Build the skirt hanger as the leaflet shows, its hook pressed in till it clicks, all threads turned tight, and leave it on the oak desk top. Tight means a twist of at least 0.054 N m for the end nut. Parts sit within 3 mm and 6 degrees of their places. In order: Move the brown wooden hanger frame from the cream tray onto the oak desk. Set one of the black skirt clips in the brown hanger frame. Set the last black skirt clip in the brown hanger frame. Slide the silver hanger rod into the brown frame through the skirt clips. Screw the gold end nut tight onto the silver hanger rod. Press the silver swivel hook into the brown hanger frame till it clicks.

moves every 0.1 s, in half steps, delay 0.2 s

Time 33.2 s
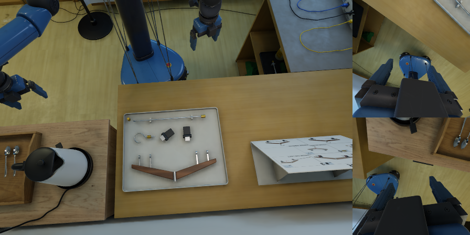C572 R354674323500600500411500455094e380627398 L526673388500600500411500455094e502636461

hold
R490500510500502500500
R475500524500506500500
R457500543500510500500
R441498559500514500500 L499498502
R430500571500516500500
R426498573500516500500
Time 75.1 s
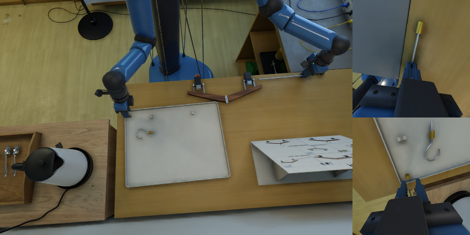C572 R439710322495598483505483402025e461683403 L661724378500600500509500400004e598661428

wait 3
R500508502504500499500
R500520502510500498500
R500532502517500494500
R499538504519500495500
R499538504517500496500
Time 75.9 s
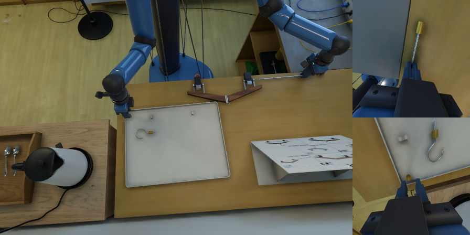C572 R439712322496599487504487401025e460683402 L661724378500600500509500400004e598661428

R502532502512500498475
R502518502
R500506502
hold
hold
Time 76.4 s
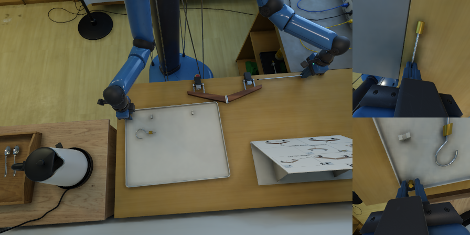C572 R439721323500600500504500400015e459683397 L660724378500600500509500400004e598661428

hold
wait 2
R498484498494500501500
R500464498486500502500
R514444502477500505500
R533434509473500504500
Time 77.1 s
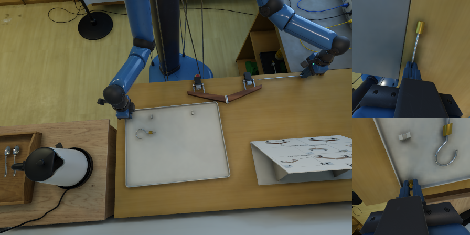C572 R439720323499600498504498400013e459683398 L661724378500600500509500400004e598661428

R561448523480498499500
R583472537489496494500
R595484543493496491500
R597488543498498490500
R598492545501498490500
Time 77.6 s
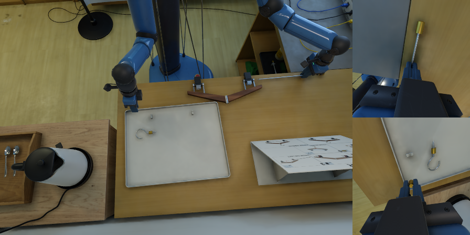C572 R451707327498598479505480402013e462683411 L661724378500600500509500400004e598661428

R598496547503496490500
R598506547505496491500
R598516547509496493500
R596520547511496496500
R594522547511498496500
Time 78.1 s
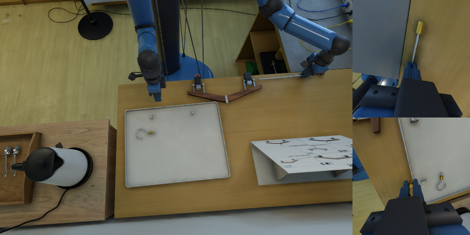C572 R478705339506598480506479402013e458682421 L661724378500600500509500400004e598661428

R592524544510498498500
R583524541510498500500
R554528528508498501500
R524530514508498503500
R507518505
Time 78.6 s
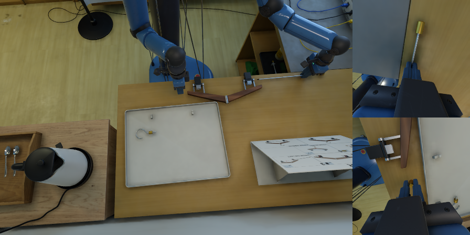C572 R501711350508599488508487401013e454683418 L660724378500600500509500400004e598661428

R502506500
hold
hold
hold
hold
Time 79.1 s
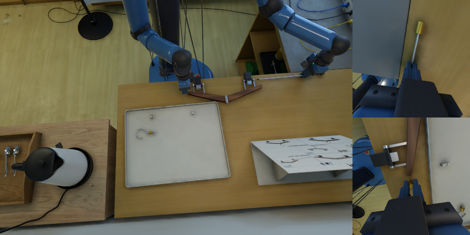C572 R506715353507599492509491401013e454683416 L661724378500600500509500400004e598661428

hold
R500508502504500503500 L494498499
R497516504505500505500 L490498497
R498518502507500505500 L486500496
R498520502507500507500 L486500498
R500518502507500507500 L486500500
R500514502505500505500 L484500500
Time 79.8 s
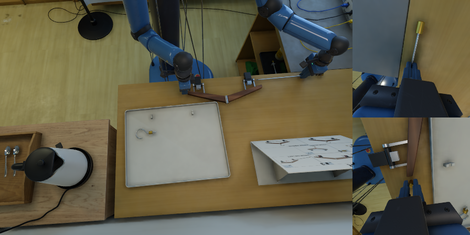C572 R506718353504600496509495401013e455683415 L659724377500600500509500400004e597662428

R498508502504500503500 L484498498
L484498498
L484500500
L484500500
L486498498
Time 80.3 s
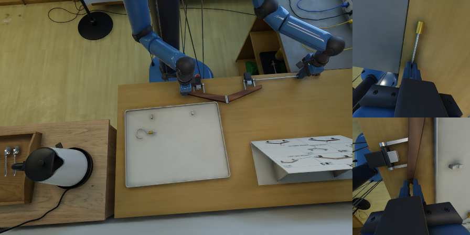C572 R506722354500600500509500400013e457683413 L655724377500600500509500400004e594664429

L488498498
L492500501
hold
hold
hold
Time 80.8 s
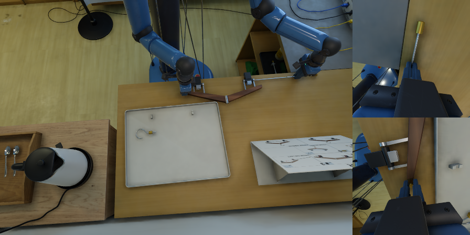C572 R506722354500600500509500400013e457683413 L651724376500600500509500400004e592666430

L488498498
L474498498
L470498497
L470498497
L470498497
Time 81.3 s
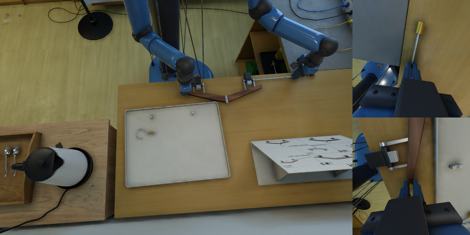C572 R506722354500600500509500400013e457683413 L648724376500600500509500400004e590667431

L468500499
L466500499
L460500498
L446500494
L434498494
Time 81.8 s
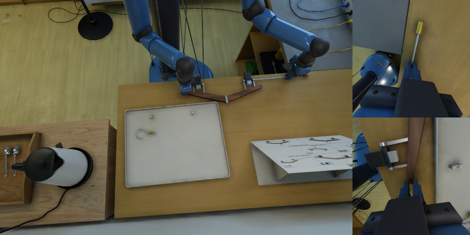C572 R506722354500600500509500400013e457683413 L640724376500600500509500400004e584671433

L428498493
L426500493
L426500493
L426500493
L426500493
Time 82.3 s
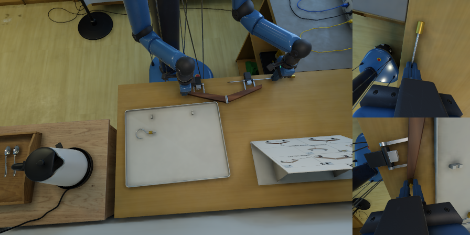C572 R506722354500600500509500400013e457683413 L622724374501600500509500400004e574676437

L428500493
L440500495
L456500495500500500522
L476498498
hold
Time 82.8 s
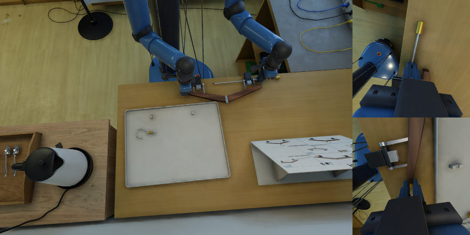C572 R506722354500600500509500400013e457683413 L603724372501600500509500400004e565679442

hold
hold
hold
L500500500
hold
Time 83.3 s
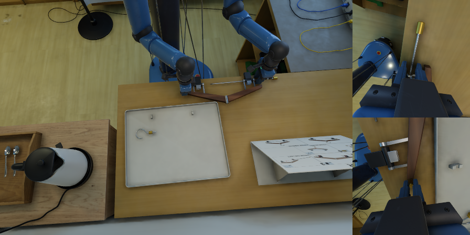C572 R506722354500600500509500400013e457683413 L600724372501600500509500400026e564680442

hold
hold
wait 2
L500480498498500500500
L496462497494500499500
L478458497491500507500
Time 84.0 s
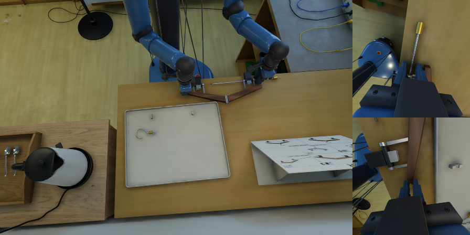C572 R506722354500600500509500400013e457683413 L600724372501600500509500400026e564680442

L454462495487502516500
L436474492486502524500
L426488493488502528500
L426496493489504531500
L430500492490504529500
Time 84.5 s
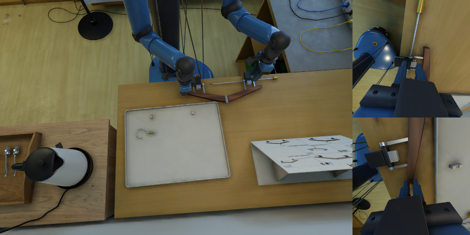C572 R506722354500600500509500400013e457683413 L591715371490599490509491401026e563680445

L446514494494502523500
L464532499501500518500
L482538501504500511500
L496534501503500505474
L500520500502500500500
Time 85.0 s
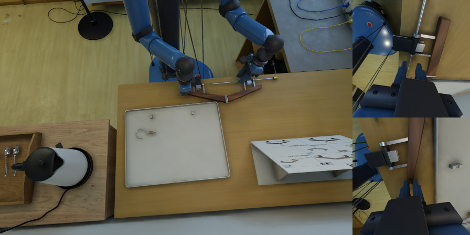C572 R506722354500600500509500400013e457683413 L575719369467593486510488401026e561681448

L500508500
hold
hold
hold
hold
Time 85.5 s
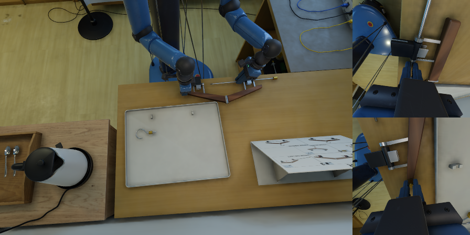C572 R506722354500600500509500400013e457683413 L575723369466593487509490401004e561681448

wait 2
L488498500
L474498498
L468496497
L468496497
L472498498
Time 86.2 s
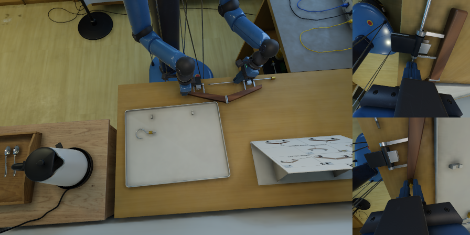C572 R506722354500600500509500400013e457683413 L571723369466593487509490401004e560682449

L476500498
L478500499
L478498499
L480498499
L482498497
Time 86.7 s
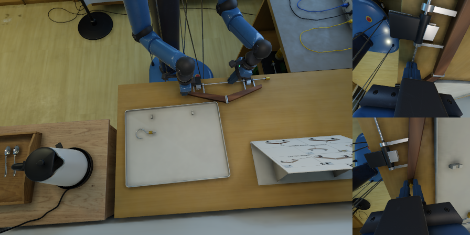C572 R506722354500600500509500400013e457683413 L564722369466593487510490401004e558682450

L490498499
hold
L500500500
hold
L498498500
L488498500
L478500499
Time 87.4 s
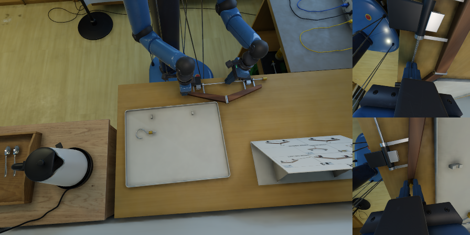C572 R506722354500600500509500400013e457683413 L561722368466593487510490401004e557682451

L474498498
L474498498
L472500498
L472500498
L474498498
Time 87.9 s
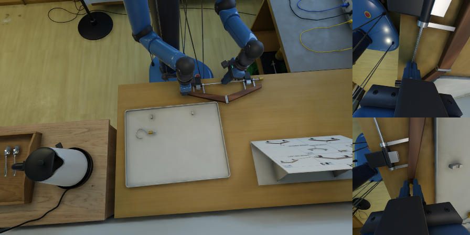C572 R506722354500600500509500400013e457683413 L555722368466593487510490401004e556682452

L480498497
L488498498
hold
hold
hold
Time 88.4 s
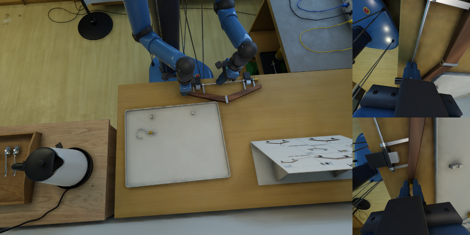C572 R506722354500600500509500400013e457683413 L550722367466593487510490401004e555682452

hold
R485490504498500498500
R471478506 L500496498
R467476505496500497500 L501482494
R471480504 L501466490500502500500
R482488501498500500500 L500452486496504499500
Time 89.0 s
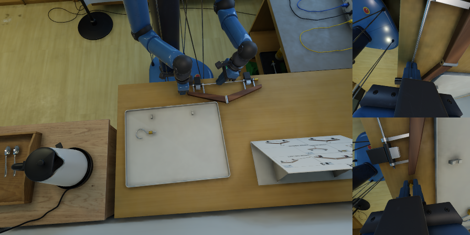C572 R503719354501600499509499400013e455683416 L549722367466593487510490401004e555682452

L499446480490508500500
L499444478484512500500
L497444477480514499500
L497442477480514499500
L497442479482514501500
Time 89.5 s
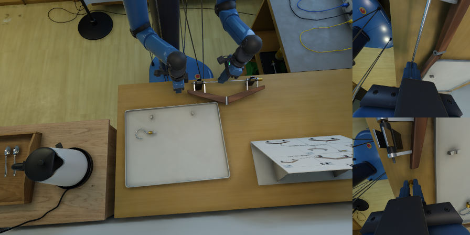C572 R499717355502600498509497400013e454682418 L550710363465592483504483402004e556681447

L498448484484508502500
L500454488486504500500
R506494501495498495500 L503456490488502498500
R512486502490492488500 L507458491490502500500
R518478501485488480500 L520468491490502500500
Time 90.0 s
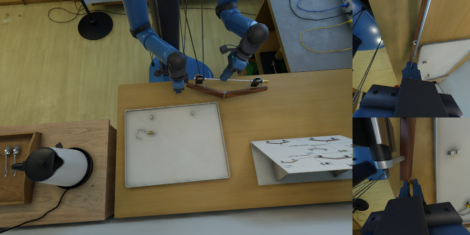C572 R499717354502600498509497400013e454682418 L549695358463588471495467406004e557681444

R524474500482484475500 L534480491490502500500
R528472502480482473500 L544490492494504501500
R528472502478482470500 L546496493496504499500
R528470502478484470500 L548498493494502499500
R528470502478484472500 L545498495494504499500
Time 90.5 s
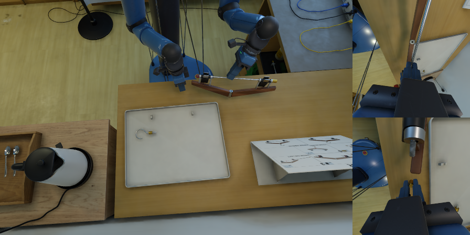C572 R504711355521597485519480404013e449681426 L556688355461585465493459409004e559680442

R528470502478482472500 L546498493496504499500
R530472503478482470500 L546498493496504499500
R530472503478482470500 L548498493494504499500
R530474504478482472500 L547498495
R532476505478484472500 L545498495496502499500
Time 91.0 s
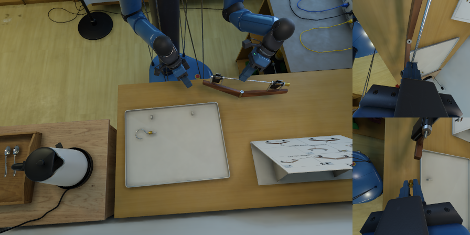C572 R512703355549582472526455414013e443676438 L569688353459583463489455411004e564678439

R534476505480484471500 L545498495494504499500
R532478505480482471500 L541498494494504499500
R532480505478482470500 L535498495
R533480507478484470500 L521498497
R533482507478484472500
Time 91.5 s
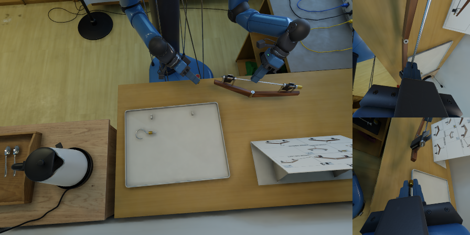C572 R520697356571562467524435428013e442672446 L580688351458582460487451414004e570677436

R533482507478482472500
R534482505478482470500
R536484503478482470500
R538484504478484472500
R540486504478484472500
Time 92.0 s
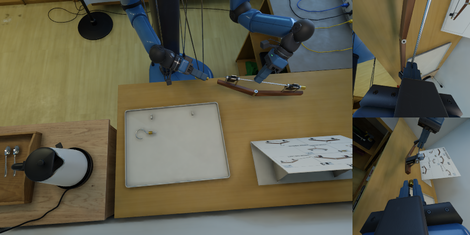C572 R530692357589534470514416447013e443672447 L584688351458581460486451414004e571676435

R538490502480484475500
R528492500485486480500
R518494499490492486500
R510498500495496493500
hold
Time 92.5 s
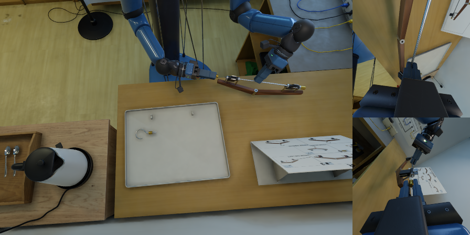C572 R540689358598503482497406467013e445676438 L584688351458581460486451414004e571676435

L500498502
hold
hold
hold
hold
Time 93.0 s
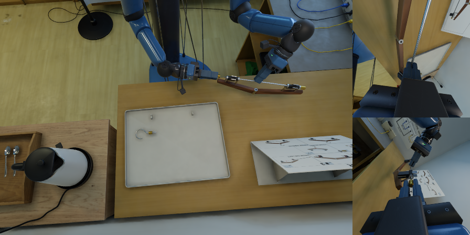C572 R542689358599500484495405469013e445677436 L584688351458581460486451414004e571676435

hold
hold
hold
hold
hold
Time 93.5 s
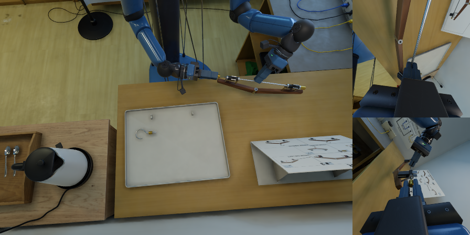C572 R542689358599500484495405469013e445677436 L584688351458581460486451414004e571676435

hold
hold
hold
hold
hold
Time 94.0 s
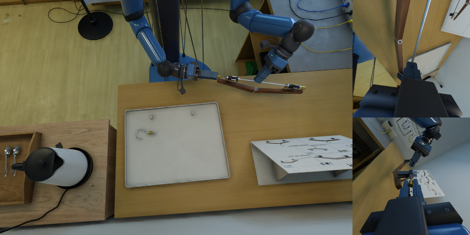C572 R542689358599500484495405469013e445677436 L584688351458581460486451414004e571676435

hold
hold
hold
R508498499
R517498496
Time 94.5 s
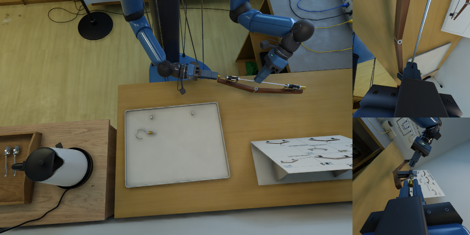C572 R542689358599500484495405469013e445677436 L584688351458581460486451414004e571676435

R519498497
R517498496
R514498498
R512500498
R510500500
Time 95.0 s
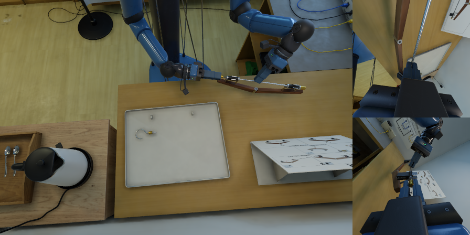C572 R546688357599500484495405469013e445678433 L584688351458581460486451414004e571676435

R510500500
hold
R502498500
hold
hold
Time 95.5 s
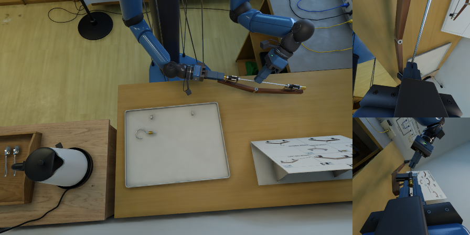C572 R548688356599500484495405469013e445679431 L584688351458581460486451414004e571676435

hold
hold
hold
hold
hold
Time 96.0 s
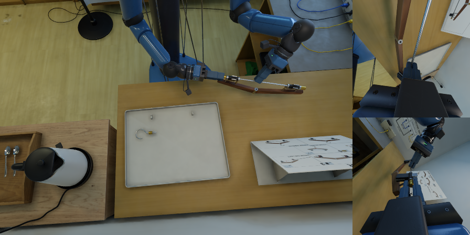C572 R548688356599500484495405469013e445679431 L584688351458581460486451414004e571676435

hold
hold
hold
hold
hold
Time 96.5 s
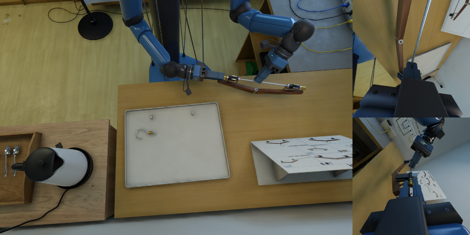C572 R548688356599500484495405469013e445679431 L584688351458581460486451414004e571676435

hold
hold
hold
hold
hold
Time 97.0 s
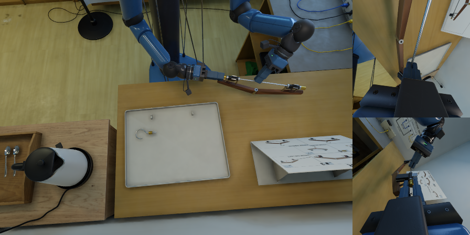C572 R548688356599500484495405469013e445679431 L584688351458581460486451414004e571676435

hold
hold
hold
hold
hold
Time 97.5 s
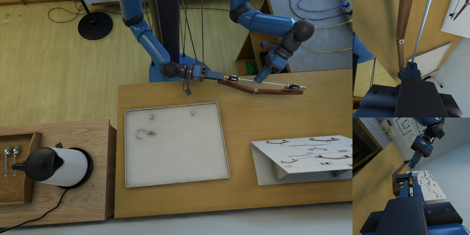C572 R548688356599500484495405469013e445679431 L584688351458581460486451414004e571676435

hold
hold
hold
hold
R500500500544500492500
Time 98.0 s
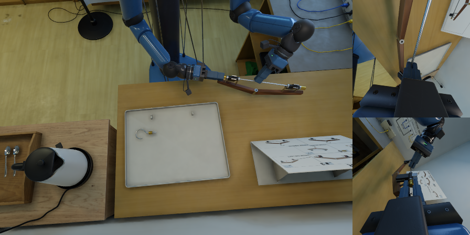C572 R548688356599500484495405469013e445679431 L584688351458581460486451414004e571676435

R500500500589500485500
R502498500606500484500
R502498500606500484500
R500498500606500484500
R500498500606500482500
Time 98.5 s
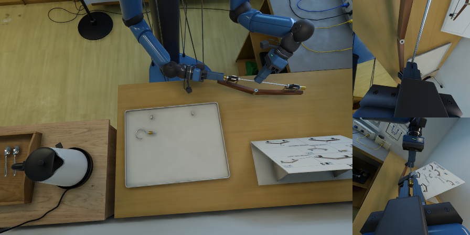C572 R548688356599500483488435425013e445679431 L584688351458582460486451414004e571676435

R500498500606500482500
R502500500606500484500
R502500500606500484500
R500498500606500482500
R500498500606500482500
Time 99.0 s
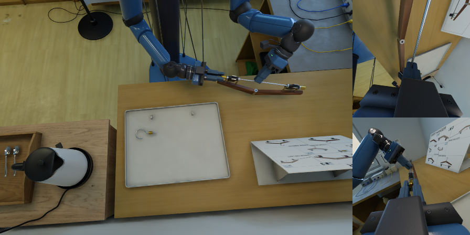C572 R548688356599500483484530406013e445679431 L584688351458581460486451414004e571676435

R500500500606500482500
R502500500606500482500
R502498500606498482500
R500498500606498482500 L498498502500502502500
R500498500604500483500
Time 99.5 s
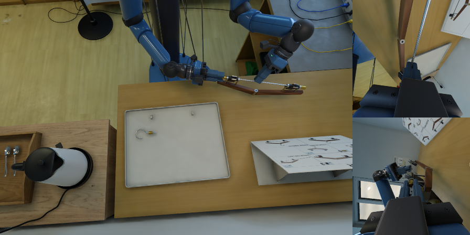C572 R548688356599500483496597476013e445679431 L584688351458582460486451414004e571676435

R502498500604500483500
R502498500606500482500
R500498500606500482500
R500498500606500484500
R502498500606500484500
